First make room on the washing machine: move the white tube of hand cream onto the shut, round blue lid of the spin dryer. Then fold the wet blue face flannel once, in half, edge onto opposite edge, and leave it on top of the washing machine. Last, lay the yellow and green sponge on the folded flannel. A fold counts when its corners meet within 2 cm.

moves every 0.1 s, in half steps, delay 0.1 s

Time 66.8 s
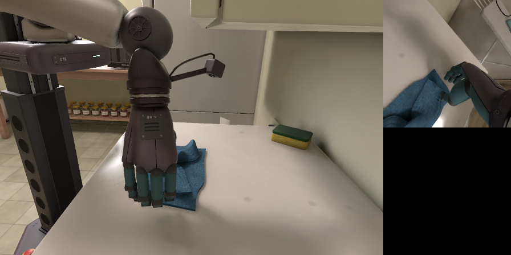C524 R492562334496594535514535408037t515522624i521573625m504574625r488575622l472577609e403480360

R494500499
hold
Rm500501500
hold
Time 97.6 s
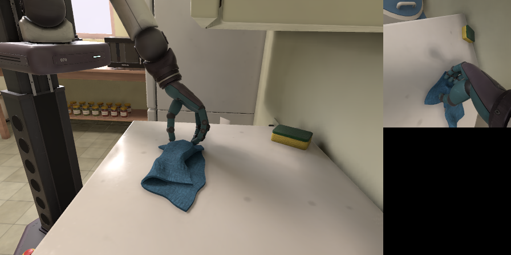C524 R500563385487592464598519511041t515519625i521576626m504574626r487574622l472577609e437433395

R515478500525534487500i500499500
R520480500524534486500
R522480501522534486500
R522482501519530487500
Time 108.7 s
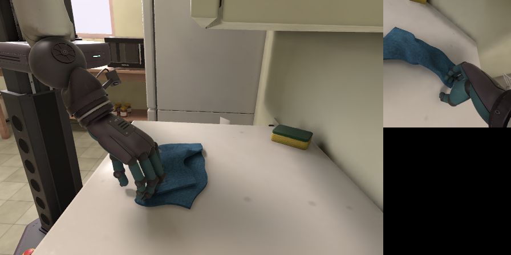C524 R479567339497600501597503474036t515521624i521571625m504573625r487573622l472574609e423441379

R491500457e513516495
R492500468i500502500e511512496
R493500482i500503501m499499501e506508496
Re503506497
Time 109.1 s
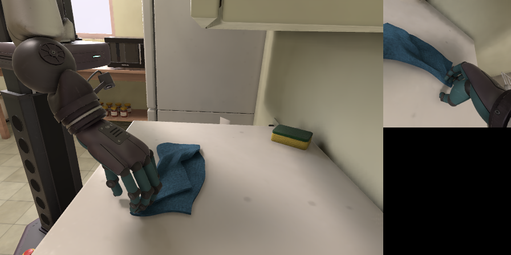C524 R478567333497600501597503474036t515521624i521572625m504573625r487573622l472574609e424443379

hold
R496502498
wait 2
R496492498m500499499
R498480499499500502500
R506462507498498505500
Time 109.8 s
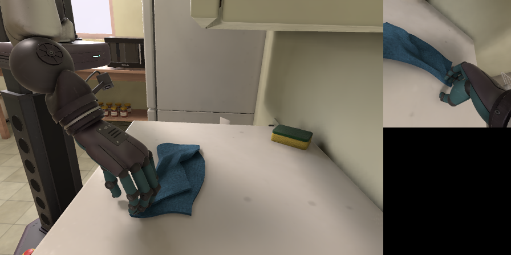C524 R478567333497600501597503474036t515521624i521572626m504572625r487573622l472574609e424442379

R520448520494494508500i500501499
R538448537487488514500i500499499
R552460550482484520500
R561476560478480525500m500501500
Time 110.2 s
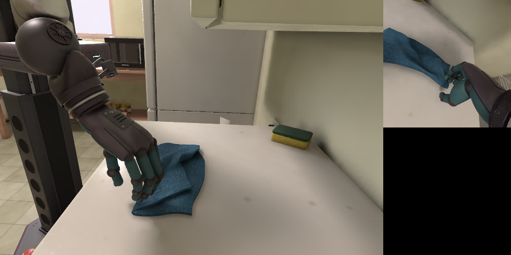C524 R481560336492600497597507478036t515521624i521573625m504572625r487573622l472574609e430436387

R565486566475478526500
R563494570475478526500
R562500572475478526500
R555506568478480525500
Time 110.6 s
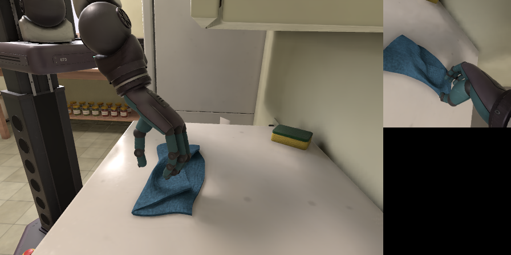C524 R491558345479596482597519488037t515521624i521573625m504573625r487573622l472574609e444433401

R548508563479482521500
R535508549484486517500
R522504534488490512500
R512502518
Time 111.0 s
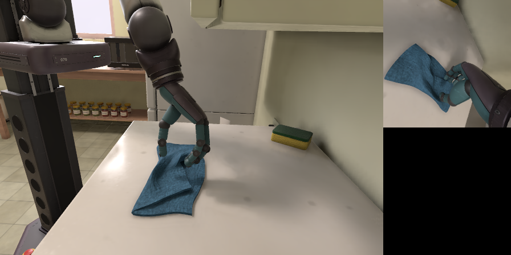C524 R498559355471591470596529494037t515521624i521573625m504573625r487573622l472574609e455435415

hold
hold
hold
R497500497503496497500t500493500i500506500m500507500r500507500l500507500
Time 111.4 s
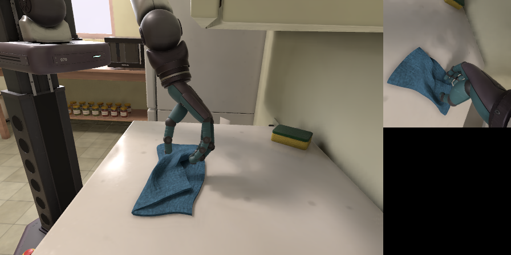C524 R499559356469589467595531495037t515521624i521573625m504573625r487573622l472574609e456435417

R496500489507492494500t500486500i500513500m500514500r500513500l501514500
R495502478516484489500r500512500e459500429
R492502468522478486500e442506404
R491502461526472481500l500501500e433516391
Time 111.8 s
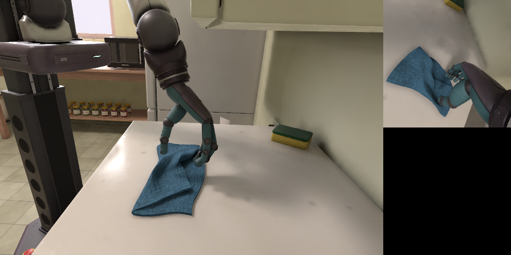C524 R499559354473592470596528502061t515509624i521585625m504586625r487585622l473588609e451435408

R491502457529470480500e431526390
R491502457529468478500
R493504457529468480500
R492514464524472480500
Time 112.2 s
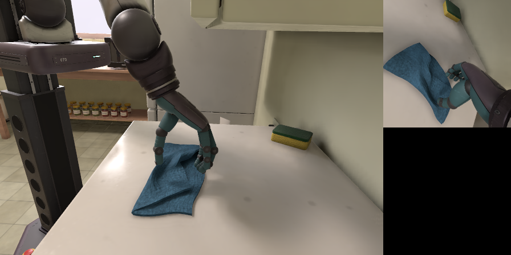C524 R499560348487597482596517521064t515507624i521586625m504586625r487586622l473588609e441440391

R494524469520478485500
R494534480513486490500
R496536489
R498530499
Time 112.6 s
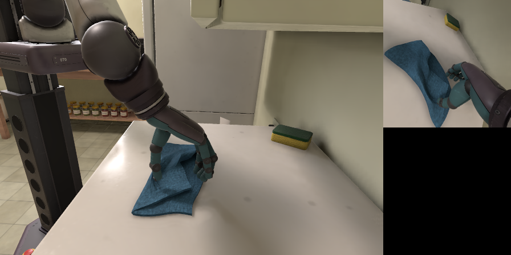C524 R498564344496600491594506534064t515507624i521586625m504586625r487586622l473588609e437448383

R499522502
R499512502
hold
hold
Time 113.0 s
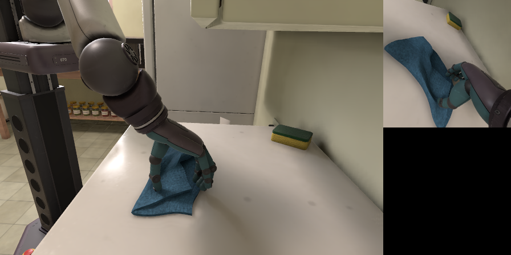C524 R498568343497600492594506535064t515507624i521585625m504586625r487586622l473588609e437450381

R499502508500486500500t501495500i500506500m501505500r500506500l500505498
R498502514501470498500t501486500i500516500m501515500r500513500l499511496
R497504521501458498500t501484499i500518499m501517500
R496504523501454498500t500485498i501516498m500514499
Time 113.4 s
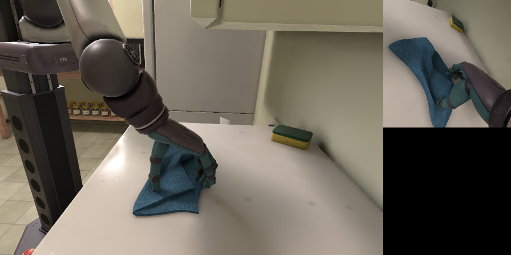C524 R499568345499600492589505545085t516498625i520596626m504599625r487597622l472598606e437451381

R496504523500454500500i501511498
R494504524500454500500t499492499
R492502523500458500500i501501500m501504500
R493502521502462501500t499500500i501498500m501502500r500497500l501498501e514516502
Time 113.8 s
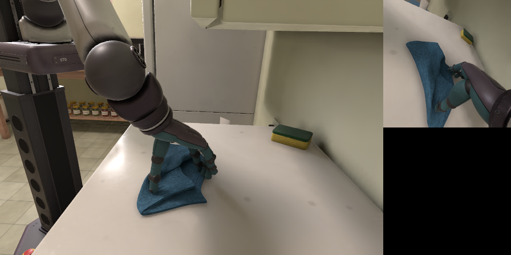C524 R498568348502600491575504565096t516491624i521607624m503602625r487599622l472599605e438454380

R493502516502470501500t500511503i500492503m501497501
R494502513502478501500t500523503i500488504m500493501
R496502509500486500500t500528502i500485504m500492501
hold
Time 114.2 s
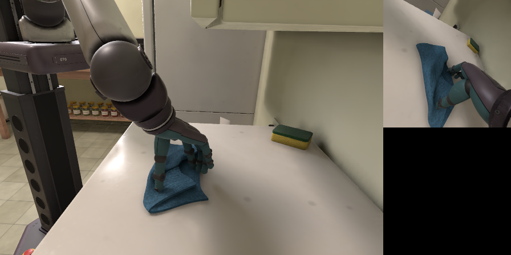C524 R498567350503600492566504575076t515505626i520596627m504596626r487596622l473597606e439455380

Rt501514500i500493501
Rt501505500i501497500r500498500l500498501
Rt501498499i501501499m500501499
R497506503t501495499i501504498
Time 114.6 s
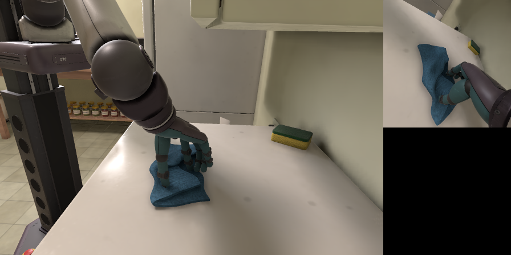C524 R498567350503600492565504576066t515512626i520591628m504594626r487595622l473596607e439455380

Rt501493499i501505498r500498500
Ri501504498r500497500l500498501
Rt501494499i501505497
Rt500495499
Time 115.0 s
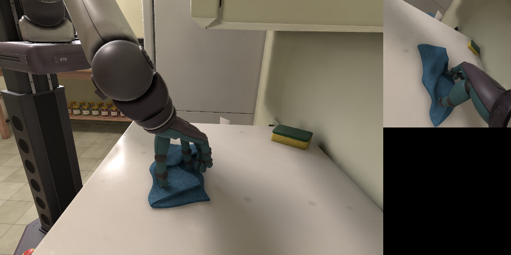C524 R498567350503600493565503576071t515507625i520592628m504595625r487592622l473594608e439455380

Ri501504498r500499500l500499501
R497504503499500502500t500498500i501501499m500498500r500497500l500497501
Rt501500500i500498500m500497500r500496500
R497496501t501510500i500493500m500494500
R496484500t502524498i500486501m500491500l500499501
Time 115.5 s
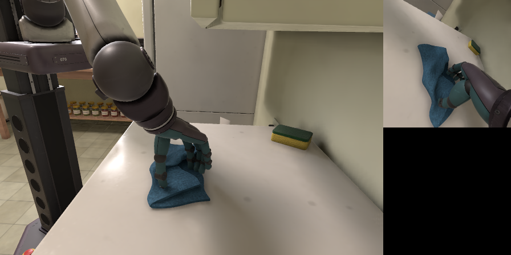C524 R498568350503600492565504576071t514507625i520593625m504592625r487588622l473591609e439455380

R498468495500506500500t503536494i500479500m500488500r500498500l500498501
R501452487503512499500t503531492i500481498m500487499r500494500l500493500
R505452478505524498500t499480501i501505499m500501500r500498500l499501500
R509462469508536497500m500505500l500501499
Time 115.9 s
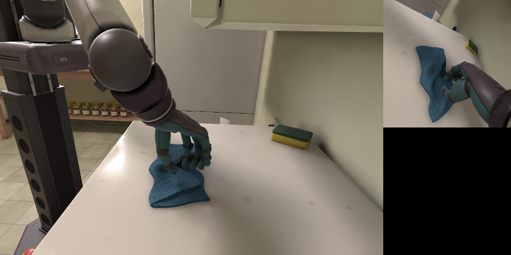C524 R498562348503600493569503572027t517535621i521574625m504580625r487584622l472586610e438452381

R508478473508532497500t498473504r500502500
Rl500501500
Rl499502499
Rl499503499
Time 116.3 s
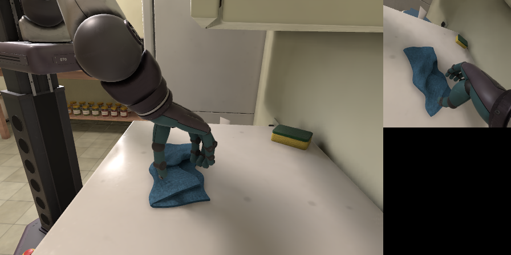C524 R499559345503600496578500562062t515508625i521585625m504586625r487586622l473587610e436451380

R500498500498502499500l500502499
hold
hold
R499498502500500500500l499503499
hold
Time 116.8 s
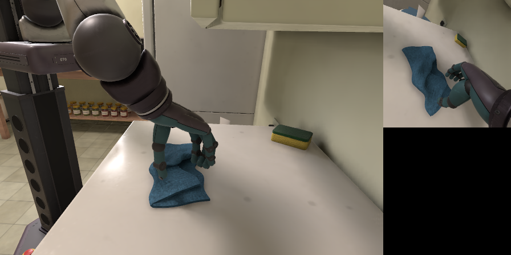C524 R499559345503600496579500562062t515508625i521585625m504586625r487586622l473585610e436451380

hold
R499498502500508500500t500494500i500507500m500506501r500506500l500507498
R502500501500516500500t500493500i500508500m500507501r500507500
R504500500503530499500l499507498
R507500499503538499500l499504498
R507500499504546500500
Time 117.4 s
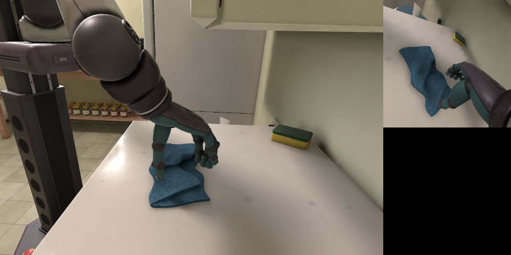C524 R500559345503600496584500554075t515502625i521592625m504592626r487592622l473592608e435449381

R508500501504548500500
R508500501504548500500
R508500501504548500500
R509502500504548500500
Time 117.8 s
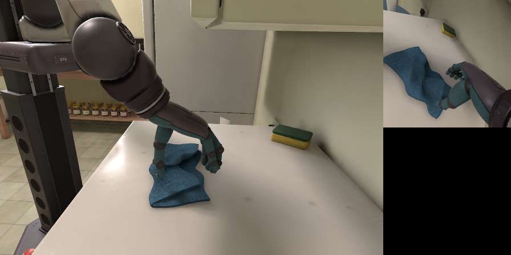C524 R502560344502600498595499530076t515501625i521593625m504592626r487592622l473591609e435446382

R509502500504550500500
R509500500503550499500
R508500501504548502500
R508500501504548502500e512486518
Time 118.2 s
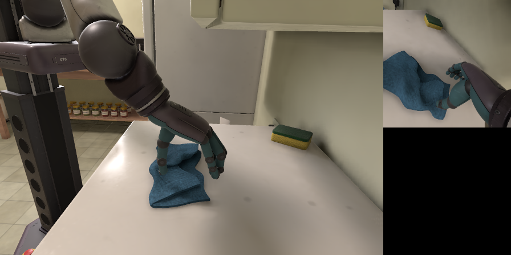C524 R503560344502600500600498503076t515501625i521593625m504592626r487592622l473591609e434443384

R509500500504548500500e513488519
R509502500503548499500
R506502501503548499500
R506502501504548500500
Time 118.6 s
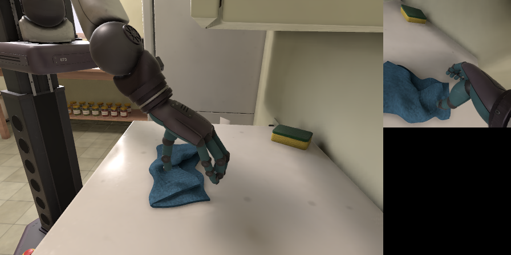C524 R505560344502600502597499476076t515501625i521593625m504592626r487592622l473591609e436441386

R508500501504548500500
R509500500504548500500
R509500500504550502500
R507502499504550502500
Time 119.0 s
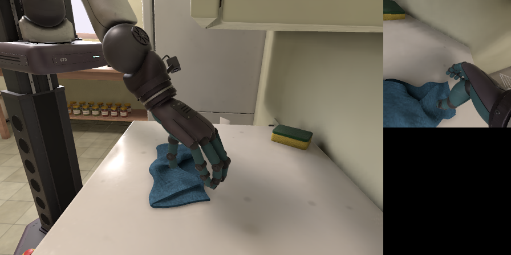C524 R506561344503600504587499451076t515501625i521593625m504592626r487592622l473591609e438440389

R509502500504548502500
R506502501504548500500
R506502501504548500500
R506502501504550500500
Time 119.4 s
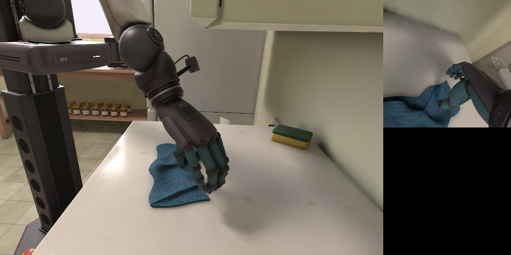C524 R508561344504600506571502429076t515501625i521593625m504592626r487592622l473591609e448440399

R508502501502548501500
R511498500502548501500
R509496500502548501500
R507496499503542499500
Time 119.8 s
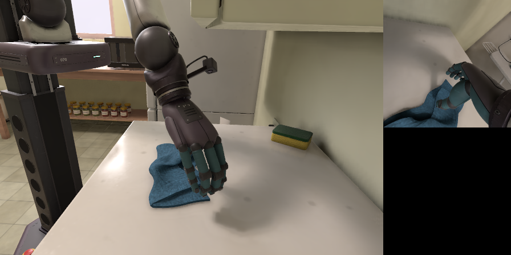C524 R509562344505600507550504413076t515501625i521593625m504592626r487592622l473591609e466447420

R505496498500532500500
R502496496500520500500
hold
hold
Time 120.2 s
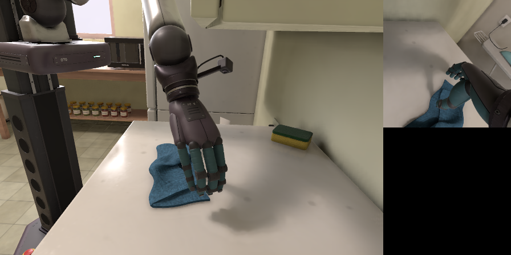C524 R511562344506600507534504406076t515501625i521593625m504592626r487592622l473591609e472454431

R496500500
hold
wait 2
R497504501
R497508501500498500500
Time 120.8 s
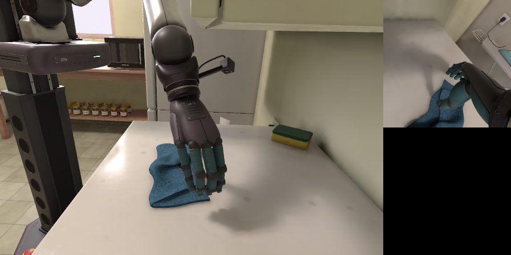C524 R510562344506600507533504406076t515501625i521593625m504592626r487592622l473591609e472455431

R497516501
R497520501501496498500
R497526503501496498500
R495526502501496498500
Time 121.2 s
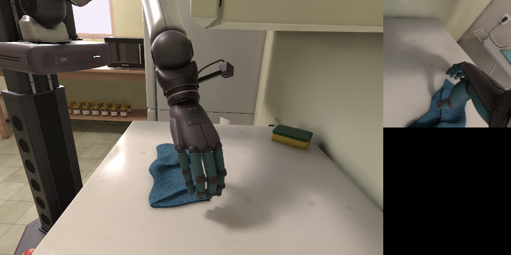C524 R510565344506600507535505406076t515501625i521593625m504592626r487592622l473591609e472455428

R497522503500496500500
R497516501
hold
R497502501
